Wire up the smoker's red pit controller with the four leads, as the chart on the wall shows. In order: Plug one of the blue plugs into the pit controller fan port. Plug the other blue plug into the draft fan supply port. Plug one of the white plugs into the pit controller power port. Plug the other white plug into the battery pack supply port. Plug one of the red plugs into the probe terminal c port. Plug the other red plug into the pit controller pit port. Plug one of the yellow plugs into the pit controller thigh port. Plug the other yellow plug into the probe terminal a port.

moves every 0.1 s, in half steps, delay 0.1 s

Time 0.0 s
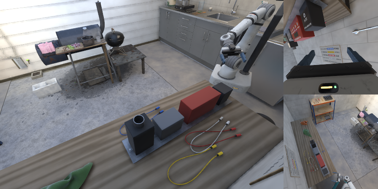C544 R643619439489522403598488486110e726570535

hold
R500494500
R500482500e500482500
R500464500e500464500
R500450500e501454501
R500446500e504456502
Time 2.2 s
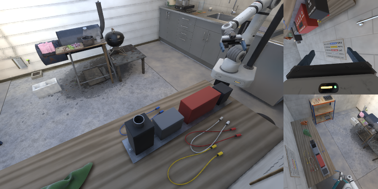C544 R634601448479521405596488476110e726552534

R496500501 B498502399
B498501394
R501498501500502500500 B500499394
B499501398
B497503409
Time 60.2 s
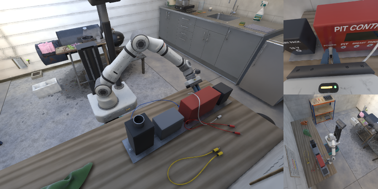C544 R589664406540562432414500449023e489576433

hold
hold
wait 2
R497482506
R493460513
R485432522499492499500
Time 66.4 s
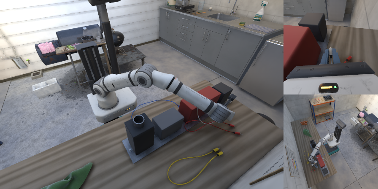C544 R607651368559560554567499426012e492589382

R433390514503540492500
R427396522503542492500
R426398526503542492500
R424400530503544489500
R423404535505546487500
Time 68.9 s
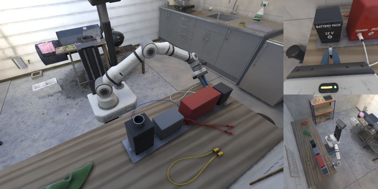C544 R609665429540562432414500449012e502594446

hold
R500498500
hold
hold
R500500500500502500500
hold
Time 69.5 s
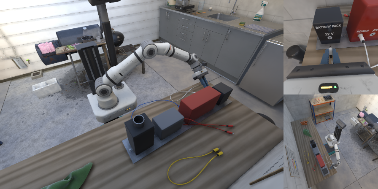C544 R609665429540562432414500449012e502595446

R506498492501500501500
R513492479507500504500
R519492471510502505500
R516494474
R512498481
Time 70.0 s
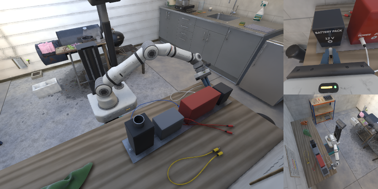C544 R612664425538566435413500450012e504596442

R509498486
R507500487
R508500485
R508498485
R509500486
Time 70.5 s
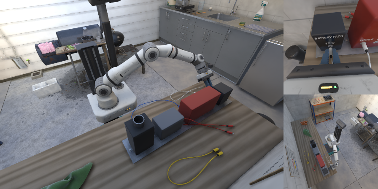C544 R614664421538566435413500450012e505597441

R510500485
R510500482
R510500482
hold
hold
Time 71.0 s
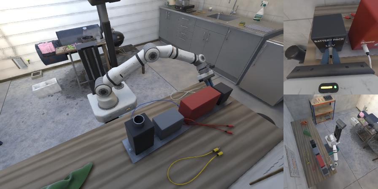C544 R615664420538566435413500450012e506598440

R503500494
R500500500
R499500501
R497500503
hold
hold
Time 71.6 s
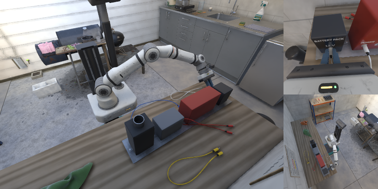C544 R615664420538565435413501450012e506597440

R497500503499500501520
hold
hold
hold
hold
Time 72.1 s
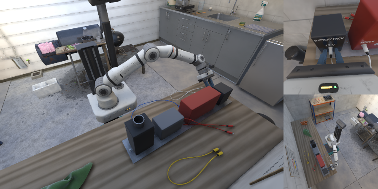C544 R615664420538565434413500450032e506598440

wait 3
R496480507
R493458513
R483428516500490494500
R477412513496480487500
R476406492492466480500
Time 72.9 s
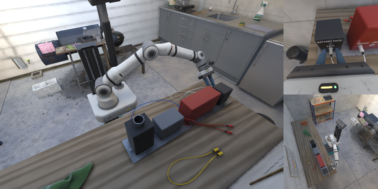C544 R613654423542564436416502446032e498587440

R483422467491454476500
R493440438491448476500
R499452424492446477500
R507462414496446484500
R508468404500448492500
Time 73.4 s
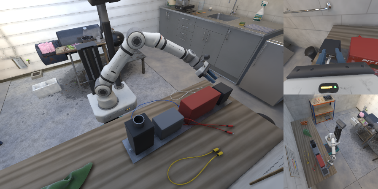C544 R610637410577547457446511416032e480568426

R509476396503452500500
R510486394504458507500
R510498394504462513500
R510510394504466516500
R514524396502470520500
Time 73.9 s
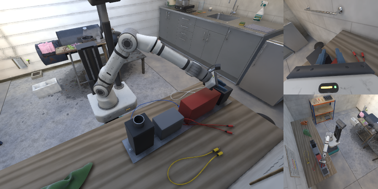C544 R612633383585551490481512403032e479568407

R517540399501476527500
R522562407495482535500
R522576419490490539500
R520586440489496538500
R515584458489500532500
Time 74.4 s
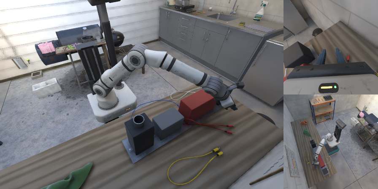C544 R617647360568573502495507400032e494586393

R511570476489502524500
R506550489492502515500
R503526497496502507500
hold
hold
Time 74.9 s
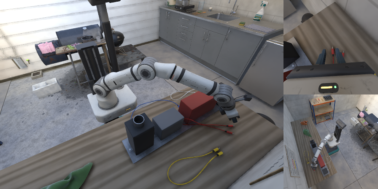C544 R619661355556583497494500400032e501596391

hold
hold
hold
R500526494
R502552490
R502566490
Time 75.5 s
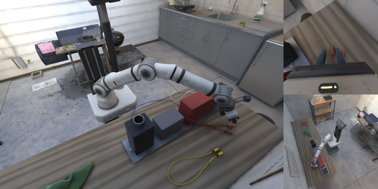C544 R619666354556583496493500400032e502598390

R502556496
R500540500
R500526500
R500516500
R499510501
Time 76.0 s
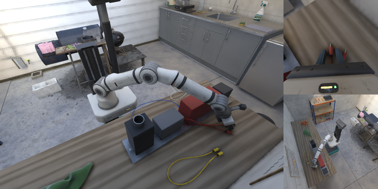C544 R619676353556583496493500400032e503601389

R500508500
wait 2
R500502500
R503500500499500501468
hold
R501500501500500500500
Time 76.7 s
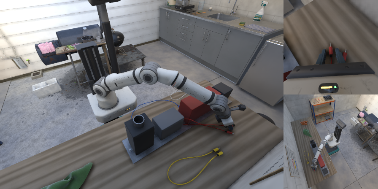C544 R619676353556583496494500400026e504602389

R500500500
hold
hold
hold
hold
R500476500
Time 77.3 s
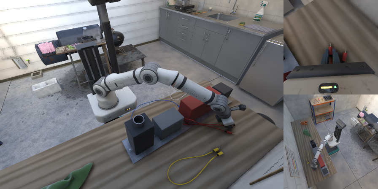C544 R619676353556583496493500400012e504602389

R499450499
R486418497499504501500
R469406493499510501500
R442408491499516501500
R420420493496522501500
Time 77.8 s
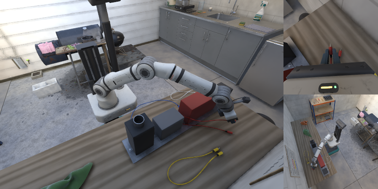C544 R611655352555583491485499401012e497590392

R404434500496524501500
R398444506496524501500
R394454507496526501500
R392458508497526500500
R389460511497524500500
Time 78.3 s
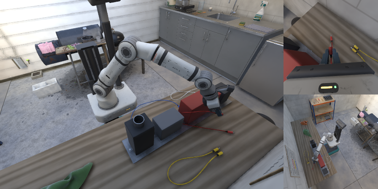C544 R585642353552582476464496407012e475567400

R389460511497524500500
R389462511496524501500
R391464512496524501500
R388468515497526503500
R388472518499526501500
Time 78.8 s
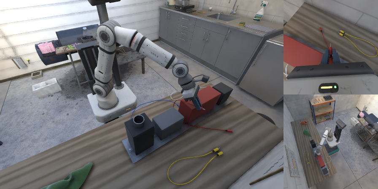C544 R559634356546581464447493416012e451554410

R387482527497526503500
R390494535498526504500
R398514549498526504500
R406532558500524506500
R413546563500522506500
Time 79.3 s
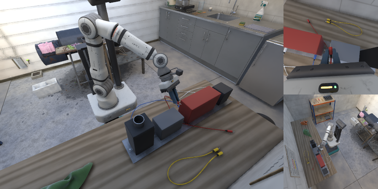C544 R532634367535581454430491430012e430549419

R415554558500522506500
R415564547500522506500
R417572532501520504500
R419578508501518504500
R423580485498518504500
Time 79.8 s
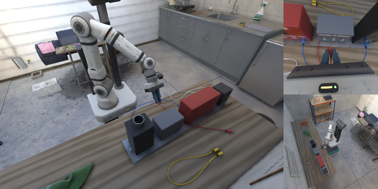C544 R511651377523582448418488444012e422549422

R436576470498514504500
R453566465499508501500
R481546466500504500500
R502528470
R510512482
